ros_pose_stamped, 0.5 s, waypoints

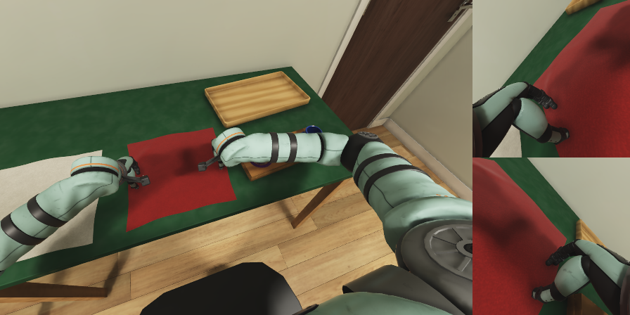R 503 -115 13, 1 1 -100, 100 -3 1, 48, tips 12 9 105, 18 62 106, 3 76 106. L 507 139 13, 1 -1 -100, -100 3 -1, 42, tips 12 -12 105, 17 -60 106, 3 -74 105. Base. Camera 145 -26 531, 54 -23 -81, -32 -94 5
right_pose: {position: {x: 0.5026, y: -0.1152, z: 0.0127}, orientation: {x: 0.718, y: 0.696, z: 0.008, w: 0.001}}
right_gripper: {position: 0.0477}
right_thumb: {thumb_x: 0.0124, thumb_y: 0.0086, thumb_z: 0.1047}
right_index: {index_x: 0.0177, index_y: 0.0619, index_z: 0.1059}
right_middle: {middle_x: 0.0035, middle_y: 0.0759, middle_z: 0.1055}
left_pose: {position: {x: 0.5071, y: 0.1394, z: 0.0128}, orientation: {x: -0.695, y: 0.719, z: -0.007, w: 0.000}}
left_gripper: {position: 0.0423}
left_thumb: {thumb_x: 0.0122, thumb_y: -0.0118, thumb_z: 0.1047}
left_index: {index_x: 0.0173, index_y: -0.0599, index_z: 0.1059}
left_middle: {middle_x: 0.0034, middle_y: -0.0735, middle_z: 0.1049}
base: {forward: 0.0000, left: 0.0000, turn_left: 0.000}

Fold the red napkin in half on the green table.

right_pose: {position: {x: 0.5037, y: -0.1149, z: 0.0078}, orientation: {x: 0.718, y: 0.696, z: 0.007, w: -0.002}}
right_gripper: {position: 0.0000}
right_thumb: {thumb_x: 0.0152, thumb_y: 0.0432, thumb_z: 0.0956}
right_index: {index_x: 0.0168, index_y: 0.0393, index_z: 0.0980}
right_middle: {middle_x: 0.0033, middle_y: 0.0618, middle_z: 0.1033}
left_pose: {position: {x: 0.5083, y: 0.1402, z: 0.0067}, orientation: {x: -0.696, y: 0.718, z: -0.006, w: 0.000}}
left_gripper: {position: 0.0000}
left_thumb: {thumb_x: 0.0161, thumb_y: -0.0472, thumb_z: 0.0941}
left_index: {index_x: 0.0164, index_y: -0.0366, index_z: 0.0980}
left_middle: {middle_x: 0.0034, middle_y: -0.0541, middle_z: 0.1026}
base: {forward: -0.0002, left: 0.0004, turn_left: 0.000}
